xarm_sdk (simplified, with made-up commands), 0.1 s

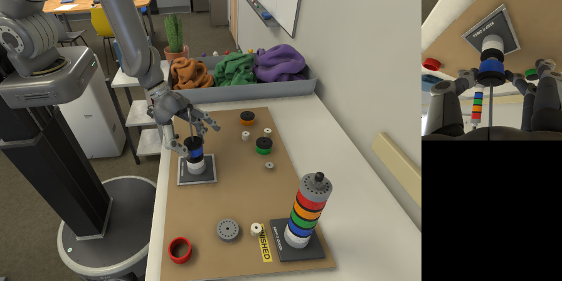R 494 -220 130, 40 -30 -87, 60 80 0, 50, tips 0 -38 176, 30 99 175, 0 35 178, -30 95 176. Base. Camera 520 -766 626, 4 75 -67, 99 -10 -5
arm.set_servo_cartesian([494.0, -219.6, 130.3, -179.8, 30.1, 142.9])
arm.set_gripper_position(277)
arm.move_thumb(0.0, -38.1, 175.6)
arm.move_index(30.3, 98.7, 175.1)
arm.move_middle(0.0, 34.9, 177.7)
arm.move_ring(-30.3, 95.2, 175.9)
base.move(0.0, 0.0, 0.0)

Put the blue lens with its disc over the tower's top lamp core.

arm.set_servo_cartesian([494.5, -219.0, 112.5, -179.8, 30.1, 143.0])
arm.set_gripper_position(201)
arm.move_thumb(0.0, -36.6, 175.1)
arm.move_index(30.3, 98.0, 175.2)
arm.move_middle(0.0, 32.9, 177.2)
arm.move_ring(-30.3, 94.3, 175.9)
base.move(-0.1, 0.0, 0.0)
